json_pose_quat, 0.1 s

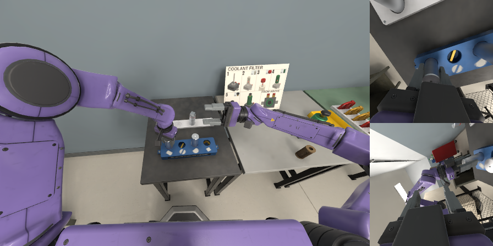R 471 -99 268, 1 100 0, -21 0 -98, 60. L 461 77 79, 0 0 -100, -43 -90 0, 37. Camera 126 -2 637, 64 -1 -77, -2 -100 0
{"right": {"position": [0.471, -0.099, 0.268], "rotation": [0.703, -0.703, 0.079, 0.074], "gripper": 0.060}, "left": {"position": [0.461, 0.077, 0.079], "rotation": [0.001, 0.975, -0.221, 0.002], "gripper": 0.037}}

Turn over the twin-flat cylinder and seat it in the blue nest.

{"right": {"position": [0.471, -0.098, 0.268]}, "left": {"position": [0.461, 0.077, 0.078], "rotation": [0.002, 0.975, -0.221, -0.001], "gripper": 0.027}}
